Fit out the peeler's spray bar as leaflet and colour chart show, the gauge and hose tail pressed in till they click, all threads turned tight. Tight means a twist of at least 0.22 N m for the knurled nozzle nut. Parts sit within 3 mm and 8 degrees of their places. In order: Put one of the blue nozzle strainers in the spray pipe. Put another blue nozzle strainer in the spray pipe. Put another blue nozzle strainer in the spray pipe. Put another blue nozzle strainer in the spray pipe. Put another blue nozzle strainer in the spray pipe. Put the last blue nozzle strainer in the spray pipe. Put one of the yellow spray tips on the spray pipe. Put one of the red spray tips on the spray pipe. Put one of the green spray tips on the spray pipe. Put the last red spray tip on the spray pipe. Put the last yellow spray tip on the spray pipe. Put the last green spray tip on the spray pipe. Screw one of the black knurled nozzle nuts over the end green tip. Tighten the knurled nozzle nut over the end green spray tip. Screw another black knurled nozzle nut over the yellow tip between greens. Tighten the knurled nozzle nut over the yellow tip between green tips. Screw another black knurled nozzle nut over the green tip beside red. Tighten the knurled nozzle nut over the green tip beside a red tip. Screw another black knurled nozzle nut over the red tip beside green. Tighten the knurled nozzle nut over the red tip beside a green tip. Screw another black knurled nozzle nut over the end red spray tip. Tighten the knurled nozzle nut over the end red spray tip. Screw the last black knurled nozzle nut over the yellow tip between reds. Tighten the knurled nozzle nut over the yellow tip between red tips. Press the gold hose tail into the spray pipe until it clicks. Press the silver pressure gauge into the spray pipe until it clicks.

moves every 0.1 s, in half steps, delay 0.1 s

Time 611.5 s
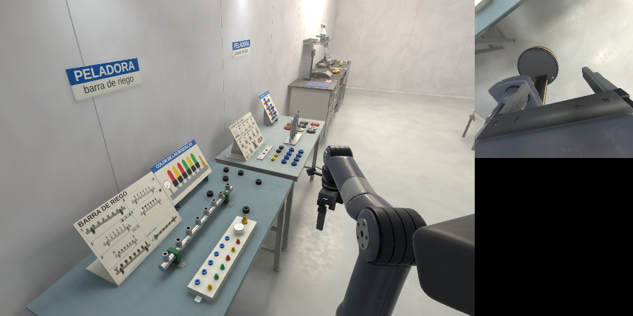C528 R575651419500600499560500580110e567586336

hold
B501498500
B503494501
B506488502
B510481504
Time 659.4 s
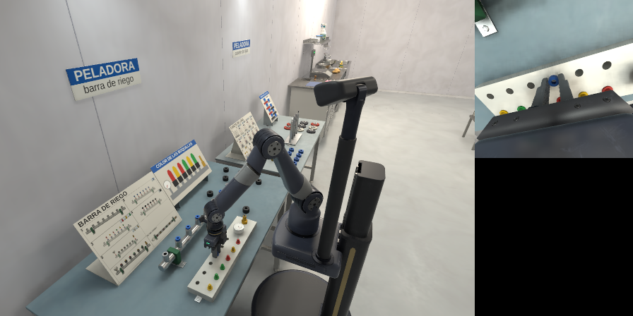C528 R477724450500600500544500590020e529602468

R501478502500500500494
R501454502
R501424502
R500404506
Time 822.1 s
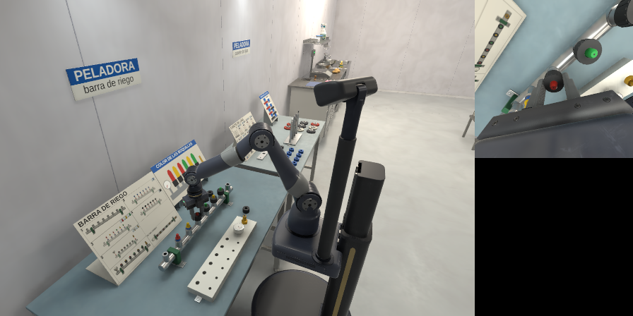C528 R453707490501600501592499540036e524603487

R501500502498620501500
R501500502498618501500
R503500503500620502500
R503500503500622500500
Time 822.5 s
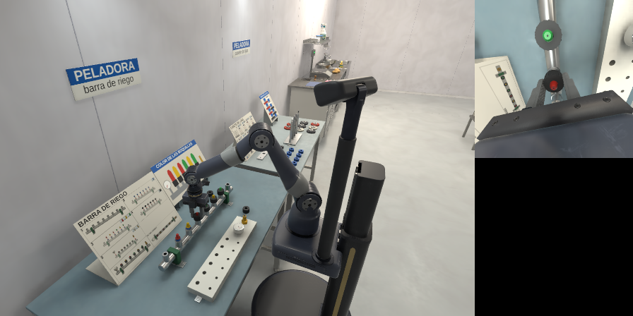C528 R453707490500600500593500463036e524603488

R503500503500620500500
R503500503500616500500
R503500503500586500500
R503500503500552500510
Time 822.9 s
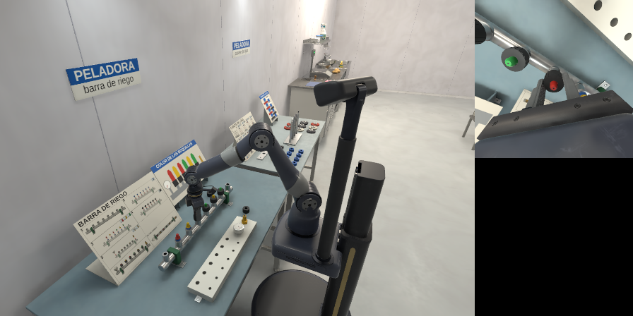C528 R453707490500600500528500404036e524603488

R504500501500524500508
hold
hold
hold
hold
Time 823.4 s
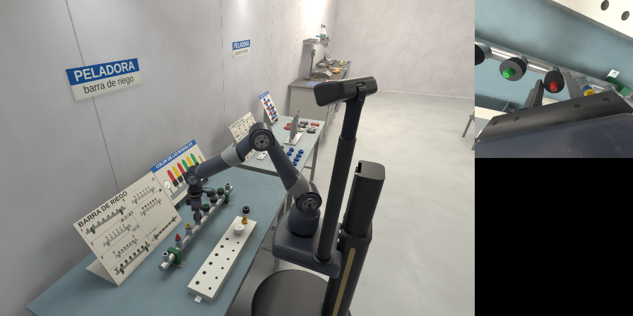C528 R453708490500600500517500402044e524603488

R501498502500450502500
R501498502500400500500
R502498500500382500500
R502498500500380500500
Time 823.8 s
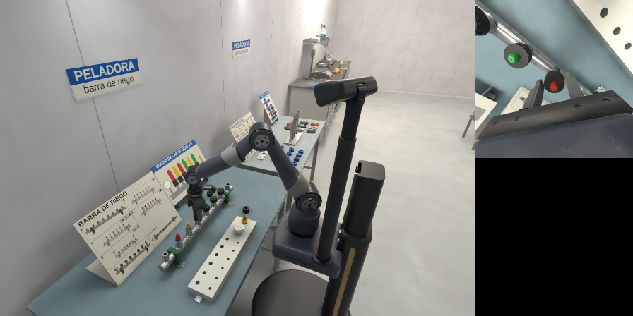C528 R453707490500600500560500420044e524603488

R502498500502378500500
R502498500501378502500
R502498500500380500500
R501498502500380500500
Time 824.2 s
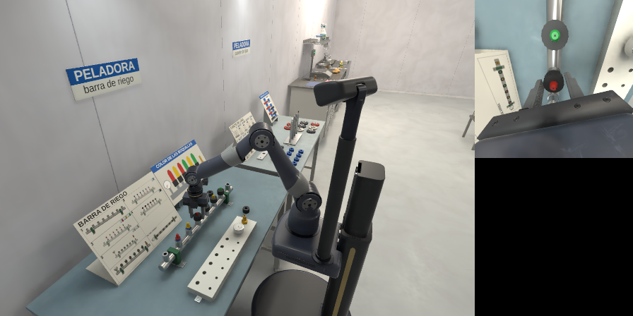C528 R453707490500600500600500497044e525603488

R502500500500378500500
R504500501500380500500
R502498500502382500500
R502498500502382500500
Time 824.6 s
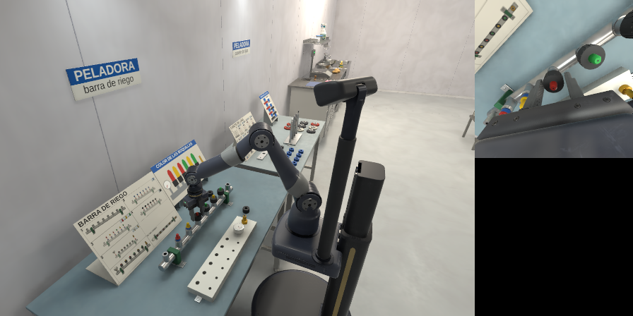C528 R453707490500600500556500583044e524603488

R502498500500380500500
R502498500500380500500
R501498502500378500500
R502500500502380500500
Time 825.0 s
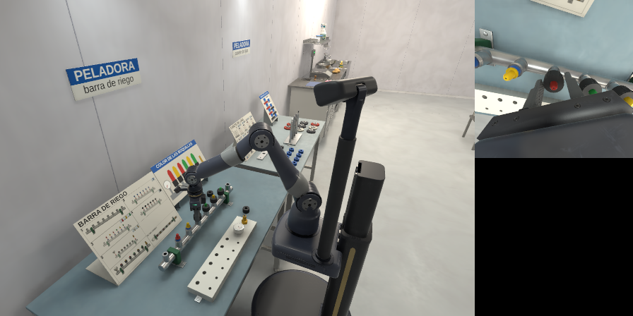C528 R453707490500600500469500595044e524603488

R502500500501382502500
R504498501500382500500
R503498503500380500500
R502498500502386500500
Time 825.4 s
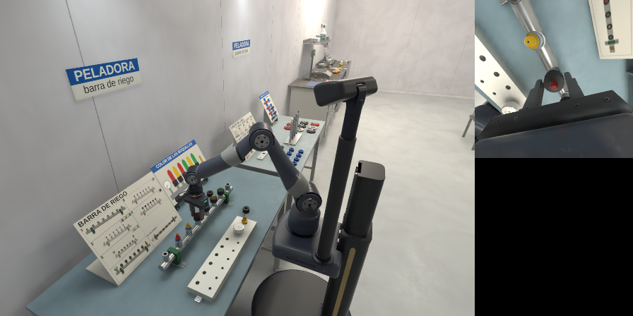C528 R453707490500600500412500547044e524603488

R502498500502412500500
R502498500500448500484
R502500500500476500500
hold
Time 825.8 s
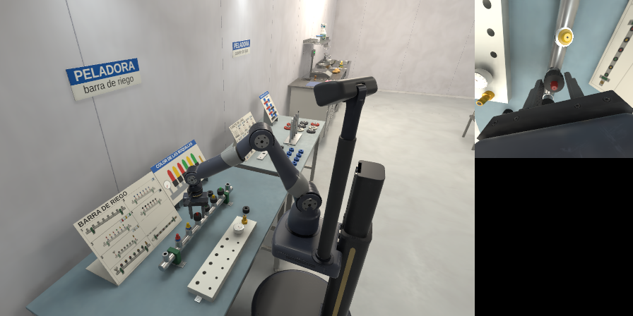C528 R453707490500600500400500493044e524603488

R502498500
hold
hold
hold
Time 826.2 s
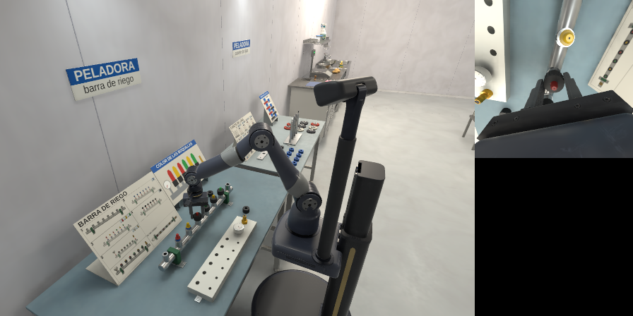C528 R453707490500600501400500491037e524603487

hold
R502498500500508502500
R502498500498550501500
R502498500498594500500
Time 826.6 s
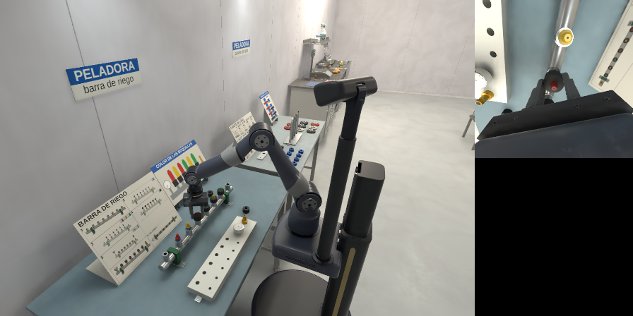C528 R453707490500600500400500498036e524603487

R502500500498616500500
R502500500498620500500
R502500500498620500500
R502500500498622500500
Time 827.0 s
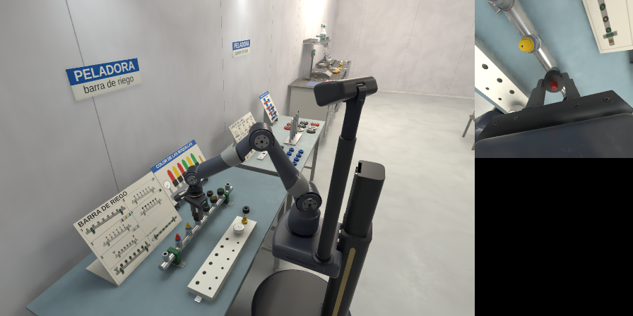C528 R453707490500600500432500574036e524603488

R502498500498620501500
R502498500498618501500
R502498500498622500500
R502500500498620500500
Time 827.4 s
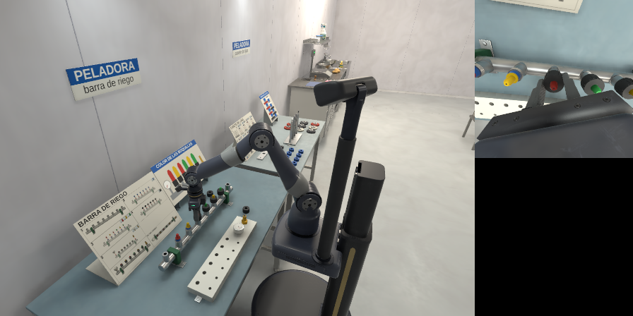C528 R453708490500600501527499596036e524603487

R502498500498618501500
R502498500498620501500
R502500500498622501500
R502500500498620501500
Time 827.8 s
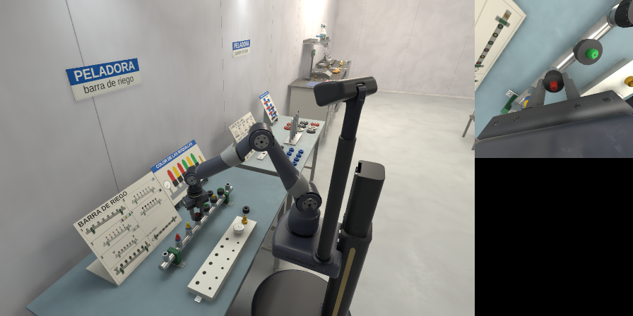C528 R453708490501600501587499550036e524604487

R501500502498622501500
R501500502498620501500
R501500502500620502500
R502500500500620502500
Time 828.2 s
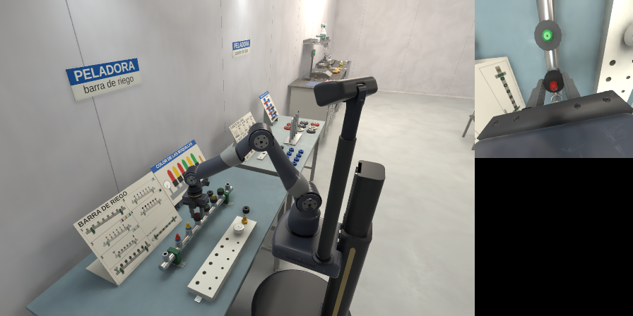C528 R453708490501600500593499462036e524604488

R502500500500618502500
R504498501500616502500
R503498503500588502500
R503498503500554502510
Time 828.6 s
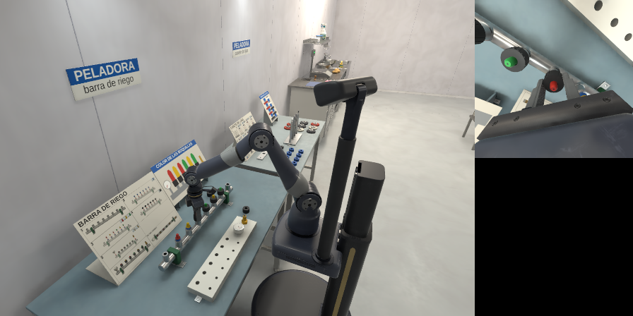C528 R453708490500600500528500404036e524604488

R503498503500524500508
R502498500
hold
hold
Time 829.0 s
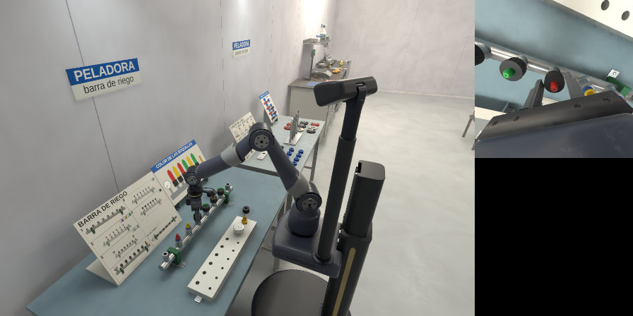C528 R453708490500600500517500402044e524604488

hold
R502498500500450502500
R502498500500402502500
R501498502502384500500
R501500502502382500500
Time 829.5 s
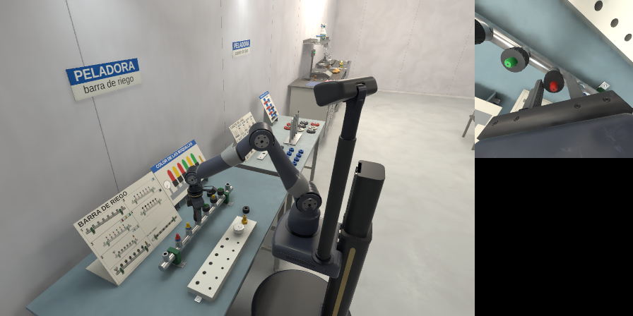C528 R453708490500600500551500414044e524603488

R502500500500380500500
R502498500500382500500
R502498500502382500500
R502498500502380500500
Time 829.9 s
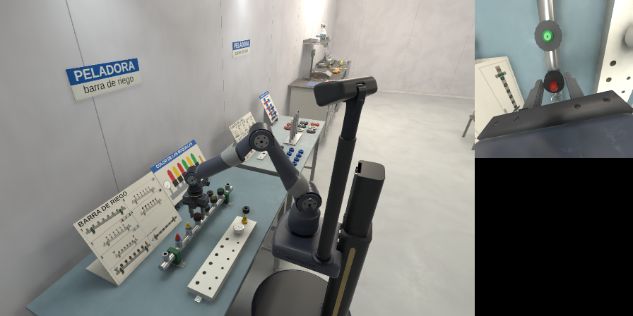C528 R453708490500600500599500485044e524604488

R502498500500382500500
R502498500500380500500
R504498501500380500500
R504498501500380500500
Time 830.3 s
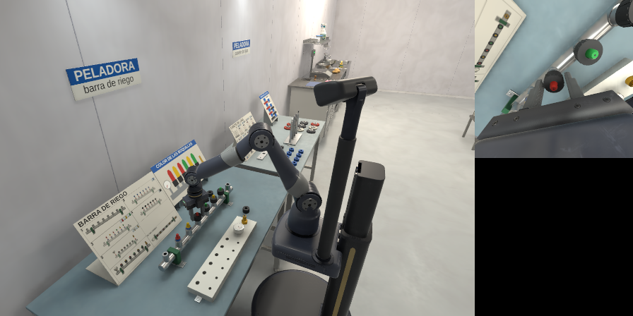C528 R453708490500600500574500567044e524604488

R501500502500382500500
R501500502502382500500
R502498500502382500500
R502498499500380500500
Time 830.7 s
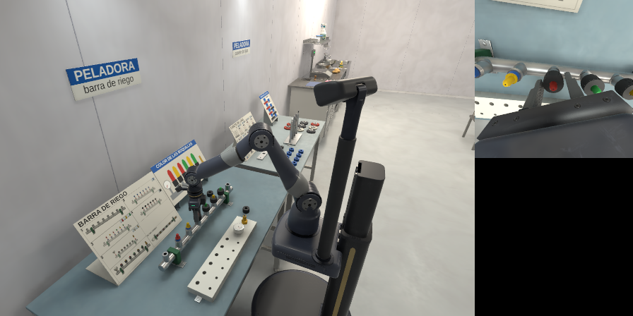C528 R453708490500600500493500600044e524604488

R502498500500382500500
R501498502500378500500
R502498500500380502500
R502500500501380502500
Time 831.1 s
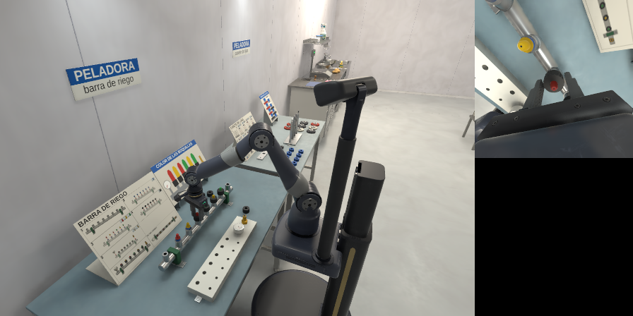C528 R453708490500600500412500547044e524604488

R504498501502382500500
R502498500502386500500
R502498500500414500500
R502498500500448500484
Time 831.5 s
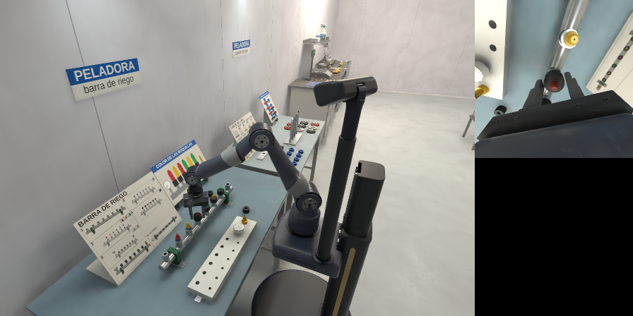C528 R453708490500600500404500474044e524603488

R501498502500476500500
hold
hold
R502500500500508500500
